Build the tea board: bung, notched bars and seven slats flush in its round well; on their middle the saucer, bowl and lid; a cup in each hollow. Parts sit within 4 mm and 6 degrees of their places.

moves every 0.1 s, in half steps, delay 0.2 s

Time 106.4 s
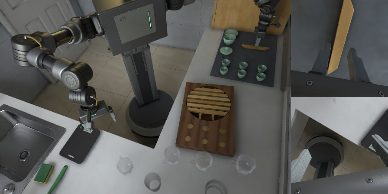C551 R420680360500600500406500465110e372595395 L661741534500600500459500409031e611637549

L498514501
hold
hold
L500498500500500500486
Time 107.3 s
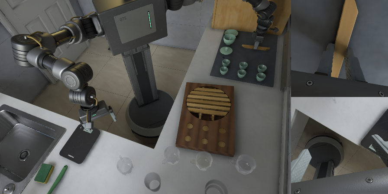C551 R420680360500600500406500465110e372595395 L661746534500600500459500409021e611639547

L500484500500500500496
L500468500
L497452497
L488446487
L465452460500498500500
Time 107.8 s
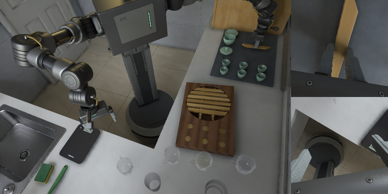C551 R420680360500600500406500465110e372595395 L661741534500600500459500409020e611637550

L441466430
L422478407500498500500
L412488395501496502500
L409494392
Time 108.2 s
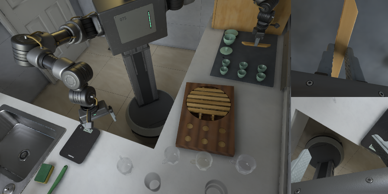C551 R420680360500600500406500465110e372595395 L651733522501600500460501408020e609634556

L408496390501496502500
L408498390498496501500
Re500498500 L409498392498496501500e514500435
L407498392500496500500
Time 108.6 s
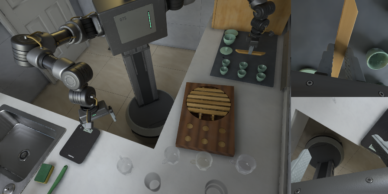C551 R420680360500600500406500465110e372595395 L633732499501600500463501407020e611634548

L408494390500496500500
L407498392501496502500
L409496392
L409496392500496500500e497504386
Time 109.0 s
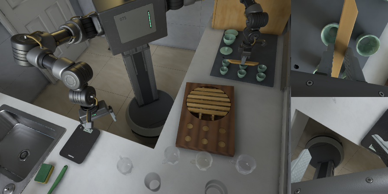C551 R420680360500600500406500465110e373594395 L616732480501600500465501406020e614635531

L407496392500496500500e490504382
L409496392500496500500e480506379
L410496394501496502500e472508379
L409498392e463504375
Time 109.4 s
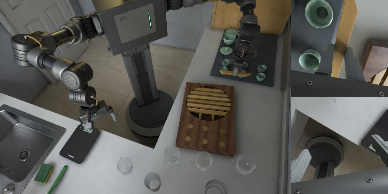C551 R420680360500600500406500465110e373594395 L596731455501600500468501405020e612636507

L409498392498496501500e455502378
L408494390e445502381
L410494394500496500500
L408496394500496500500
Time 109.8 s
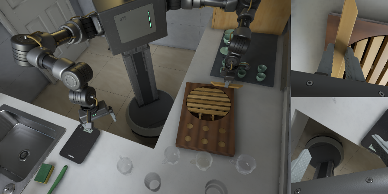C551 R420680360500600500406500465110e372595395 L580731436500600500470500405020e603637482

L407498392500496500500e414492388
L411500393e405488393
L417502398498496499500e406496409
L429516415e413514426
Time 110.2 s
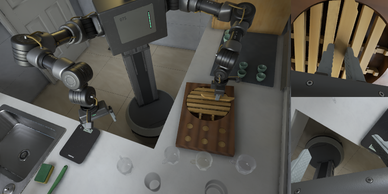C551 R420680360500600500406500465110e373594395 L560730411500600501473501404020e587636459

L446526439
L470534463
L488538487
L499536498
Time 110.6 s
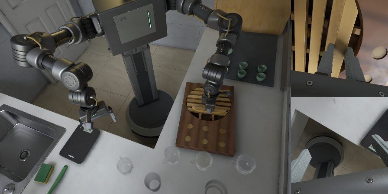C551 R420680360500600500406500465110e372595395 L548734398500600500474500403020e571640447

L502530501
L500524500
L500520500
hold
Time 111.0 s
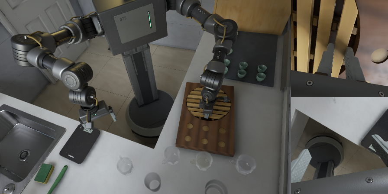C551 R420680360500600500406500465110e373595395 L548741397500600500474500403021e570644446

L500504500
hold
hold
L500500500
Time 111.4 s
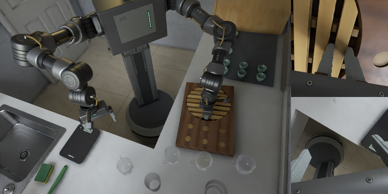C551 R420680360500600500406500465110e373595395 L548742397500600500474500403020e570645446

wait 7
L500500500500500500510
hold
hold
hold
hold
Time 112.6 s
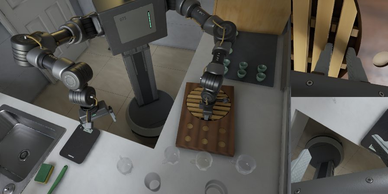C551 R420680360500600500406500465110e372595395 L547742396500600500474500403030e569645446

L501500504500500500492
L501498504
L501486504
L500470500
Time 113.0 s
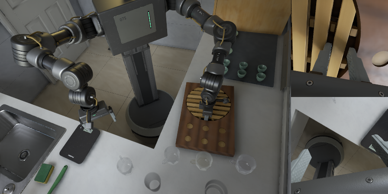C551 R420680360500600500406500465110e372595395 L548742397500600499474500403025e570645446

L502452499
L507444508
L523448529500504500500
L544462556502510501540
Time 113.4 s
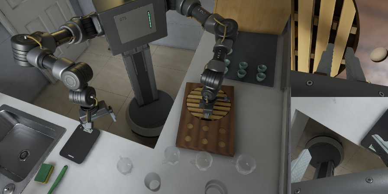C551 R420680360500600500406500465110e373595395 L548736397500600499474499403022e572640447

L566476582502516501540
L580488601500520500540
L587496608500522500540
L587498610500522500540e584484600
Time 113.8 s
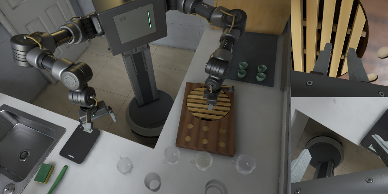C551 R420680360500600500406500465110e372595395 L557728409500600500466500406043e588635460

L587500610502520499540
L585500610502520499531
L585500610501522502500
L588500611501522502500
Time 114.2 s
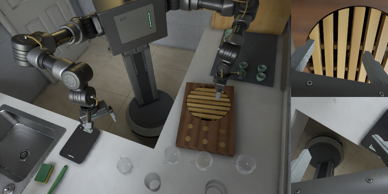C551 R420680360500600500406500465110e372595395 L575728431501600500453500412101e603633481

L587502610500520500500
L587500608502520499500e532494620
L587500608502522499500e521492625
L587500608500522500500e516492623
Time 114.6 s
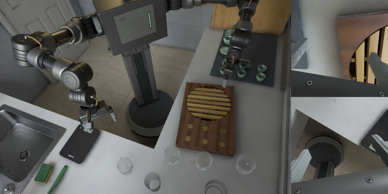C551 R420680360500600500406500465110e372595395 L592728454500600500440500420110e612632507

L585502610500522500500
L585500608500520500500
L587500610501520498500
L587500610499522498500
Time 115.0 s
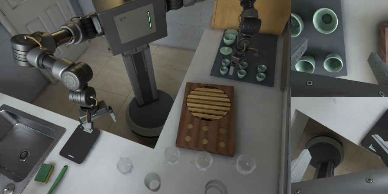C551 R420680360500600500406500465110e372595395 L612728479499600500427499431110e614632532

L581500611500522500500
L574500615500520500500
L562500621502518499500
L549500629501516498500
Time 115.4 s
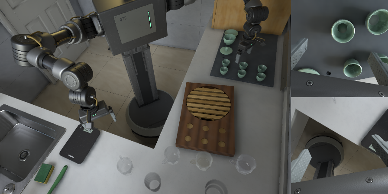C551 R420680360500600500406500465110e372595395 L626728498499600500419499441110e610633553

L534500634499514498500e458512596
L520500636500510500500e450510597
L505502636500508500500e451500588
L497500637502506499500e446486583
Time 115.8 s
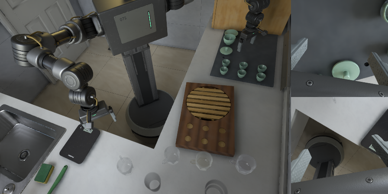C551 R420680360500600500406500465110e373594395 L636729528500600499413499451110e602635572

L491498636502506499500
L488498635500506500500
L488500633500504500500e444486563
L489500624499504498500e448490557
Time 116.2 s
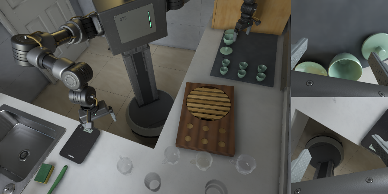C551 R420680360500600500406500465110e372595395 L634729553500600500411500454110e590632588

L490500605e456490542
L492500586502504499500e471490528
L496500556e483496513
L498500534
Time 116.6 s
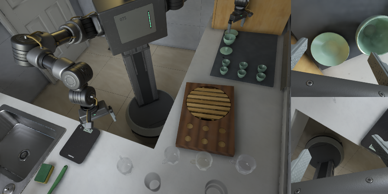C551 R420680360500600500406500465110e372595395 L632728578500600500410500457110e581630597

hold
L499500504
hold
hold
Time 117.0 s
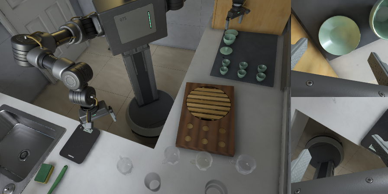C551 R420680360500600500406500465110e372595395 L631729583500600500409500458110e580630598

L500502500
L500510500
L500524500
L500548500
L500566500
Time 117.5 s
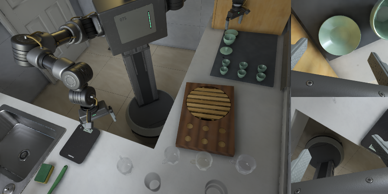C551 R420680360500600500406500465110e373595395 L631731583500600500410500457110e581631598

L502568499
L502556499e507540489
L500540500e504530493
L498526501
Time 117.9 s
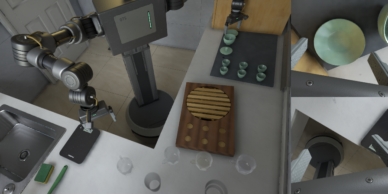C551 R420680360500600500406500465110e372595395 L632743583500600500410500457110e583638595

L498514501
hold
hold
L500498500500500500485
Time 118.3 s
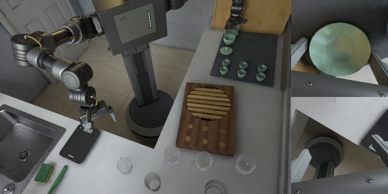C551 R420680360500600500406500465110e372595395 L631747583500600500409500457110e584640594

hold
hold
hold
hold
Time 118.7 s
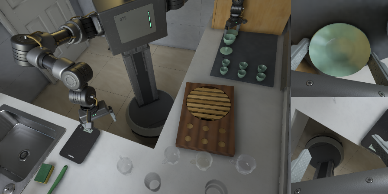C551 R420680360500600500406500465110e372595395 L631747582500600500409500458098e584640594

hold
L500486500
L499468498
L498440494
L502420485e491458513
L505410455e499458504
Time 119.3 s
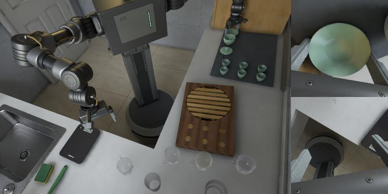C551 R420680360500600500406500465110e372594395 L632743582500600500409500457098e583636595

L510416422e514466490
L513442390e533484469
L517468370e552490449
L519490361e564492429
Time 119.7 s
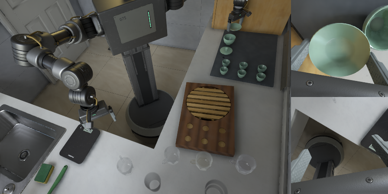C551 R420680360500600500406500465110e372595395 L633726572501600500410501457098e585630594

L514498360e564500422
L508500360
L498500363
L484498363
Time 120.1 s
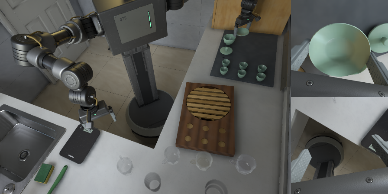C551 R420680360500600500406500465110e373594395 L636724544500600501410500457098e597630579

L470498367
L453500370
L440500378498500501500
L426500386
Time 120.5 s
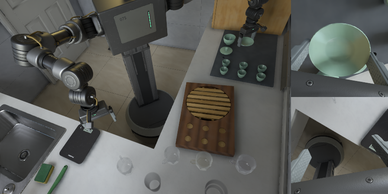C551 R420680360500600500406500465110e372594395 L633724516500600501410500457098e607631562

L415498392
L410498394
Re500502500 L408498396e520504400
L408500396
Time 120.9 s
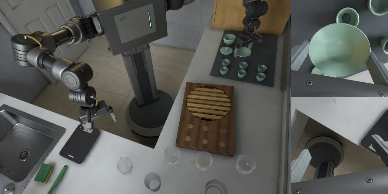C551 R420680360500600500406500465110e373594395 L615724491500600500410500457098e612633546

L411498397
L407500398
L406500397e493500366
L408500396e483484361
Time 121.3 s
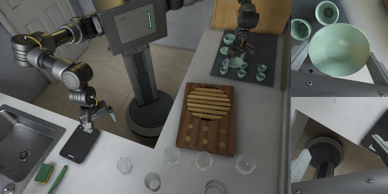C551 R420680360500600500406500465110e372595395 L597724469500600500410500457098e614634523

L408498396e472484358
L408498396e462486359
L408500396e451484364
L408500396e440486370
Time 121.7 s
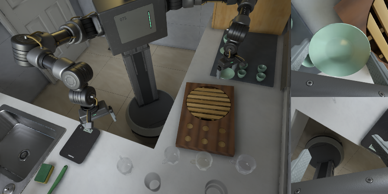C551 R420680360500600500406500465110e372595395 L581724451500600500410500457098e609632495

L409504400
L416520406
L428534419
L453550447
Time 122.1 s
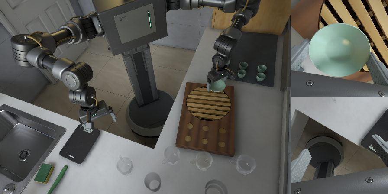C551 R420680360500600500406500465110e372595395 L563725430500600500410500457098e596631469

L475556474
L493550492
L502534499
L502524501
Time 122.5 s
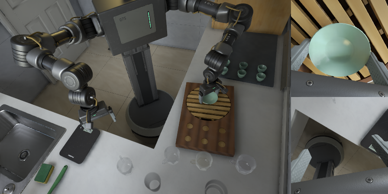C551 R420680360500600500406500465110e372595395 L554735420500600500410500457098e589639461

L500518500
hold
L500504500
hold
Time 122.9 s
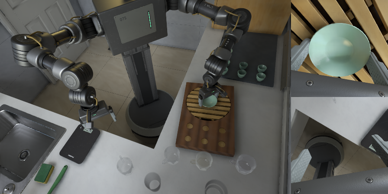C551 R420680360500600500406500465110e372595395 L554740420500600500410500457098e588641461

hold
L501502502500500500513
hold
hold
hold
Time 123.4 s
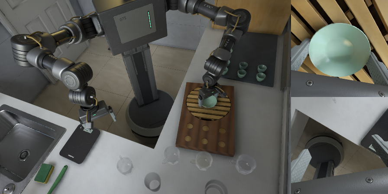C551 R420680360500600500406500465110e372595395 L554740420500600500410500457107e588642461

L500490500
L500476500
L501460502
L504448507
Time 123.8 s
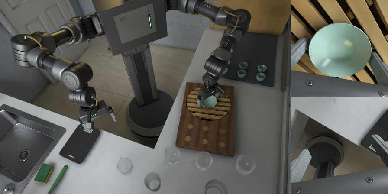C551 R420680360500600500406500465110e372595395 L554739420500600500410500457110e589640461

L515446529500498500486
L532456564502496499500e545462551
L548472598502494499500
L558484618500492500500
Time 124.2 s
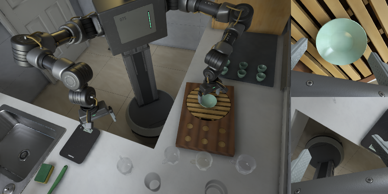C551 R420680360500600500406500465110e372595395 L556729424500600500410500457101e594634467

L561492626501490502500
L562496630501490502500
L561498628502490499500
L563498627502490499500
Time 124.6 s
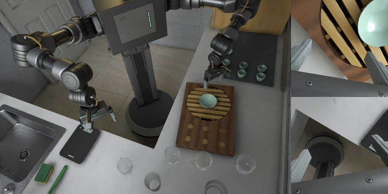C551 R420680360500600500406500465110e372594395 L567726447500600500413500451096e607632490

L563496625502492499500
L561496628500492500500
L562496630500490500500
L564498629500490500500
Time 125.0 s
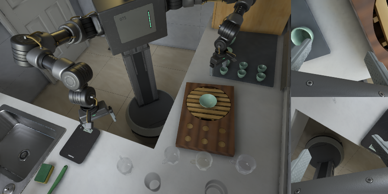C551 R420680360500600500406500465110e372594395 L580725473500600500416500446096e614632521

L564498629502490499500
L562496630502490499500e454508666
L561496628500490500500e443506659
L561498626500490500500e437492644
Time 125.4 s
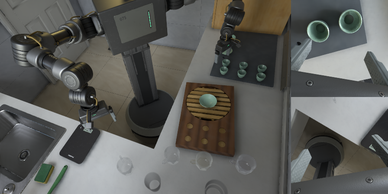C551 R420680360500600500406500465110e372595395 L592725499500600500420500440096e609633556

Re500500500 L562498630502490499500e435464618
L563496627502492499500
L563494625499492498500
L561496620499492498500
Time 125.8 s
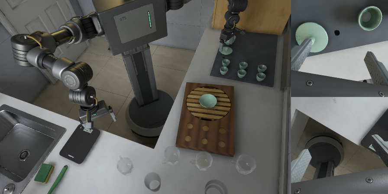C551 R420680360500600500406500465110e372595395 L606724529499600500424500434096e595629582

L554498609500492500500
L547498593500492500500e465490536
L535498567e473498527
L521498544501496498500
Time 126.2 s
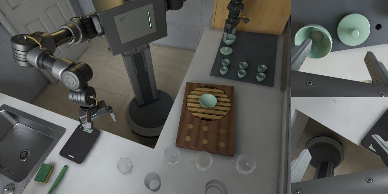C551 R420680360500600500406500465110e372595395 L617723551499600499428499430096e585625594

L511500524
hold
hold
hold
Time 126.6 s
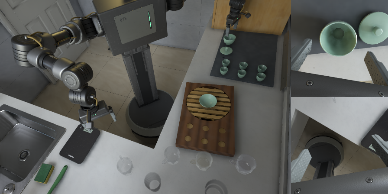C551 R420680360500600500406500465110e372595395 L620723557500600500430500429096e583625596

hold
hold
L498510501
L500524500
L500546500
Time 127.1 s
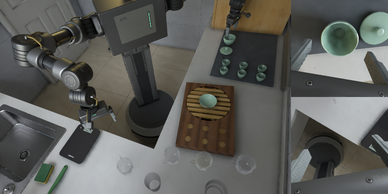C551 R420680360500600500406500465110e372595395 L620724557500600500430500429096e583625596

L500560500
L500560500
L500552500e514526485
L500538500500500500500e510522491
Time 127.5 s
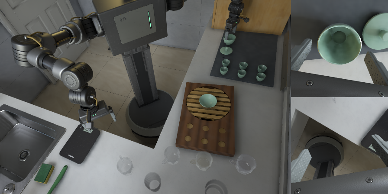C551 R420680360500600500406500465110e372595395 L620735557500600500430500429096e586629593

L500526500
hold
L500502500
hold
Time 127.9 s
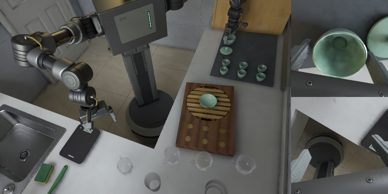C551 R420680360500600500406500465110e372595395 L620741557500600500430500429096e587632591

L500500500500500500482
hold
hold
hold
hold
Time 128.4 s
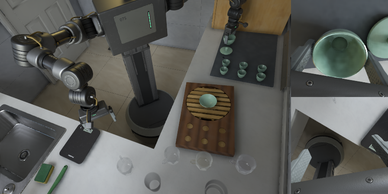C551 R420680360500600500406500465110e372595395 L620741557500600500430500429083e587632591

L500500500500500500495
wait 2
L500486500
L497468497
L492446486
L482434468
L466438435e505486494
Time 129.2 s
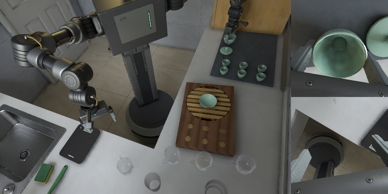C551 R420680360500600500406500465110e372595395 L620735556500600500430500429082e586629593

L452454402e524504474
L444472383
L442482377
L439488374
